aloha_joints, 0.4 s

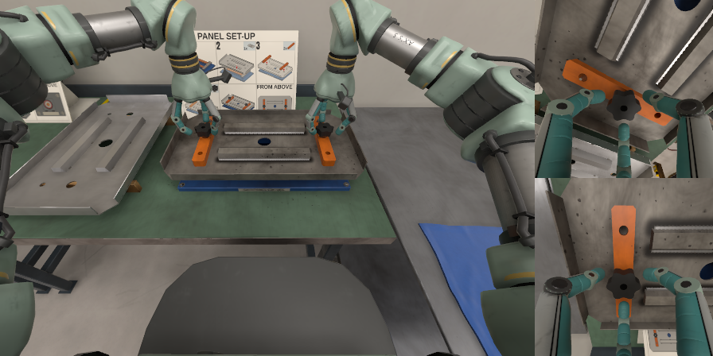R joints 98 24 -81 71 -135 130 120, 592 -160 967, 0 0 -100, 50 87 0, 62, tips 0 -39 147, 34 20 146, -34 20 146. L joints 111 26 -106 72 -106 109 -111, 590 181 967, 0 0 -100, -49 -87 0, 61, tips 0 39 147, 33 -19 146, -34 -19 146. Torso joints 262. Base. Head 0 48. Camera 106 0 1295, 66 0 -75, 0 -100 0
[1.930, 0.457, -1.846, 1.264, -1.845, 1.894, -1.935, 0.43, 0.000, 0.039, 0.147, 0.033, -0.019, 0.146, -0.034, -0.019, 0.146, 1.710, 0.420, -1.416, 1.236, -2.348, 2.277, 2.095, 0.44, 0.000, -0.039, 0.147, 0.034, 0.020, 0.146, -0.034, 0.020, 0.146, 0.262, 0.000, 0.000, 0.000, 0.002, 0.839]

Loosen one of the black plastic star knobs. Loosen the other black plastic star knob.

[1.915, 0.462, -1.842, 1.276, -1.850, 1.876, -1.919, 0.43, 0.000, 0.039, 0.146, 0.034, -0.019, 0.146, -0.034, -0.019, 0.146, 1.691, 0.425, -1.411, 1.248, -2.352, 2.261, 2.109, 0.44, 0.000, -0.039, 0.147, 0.034, 0.020, 0.146, -0.034, 0.020, 0.147, 0.262, 0.000, 0.000, 0.000, 0.001, 0.839]
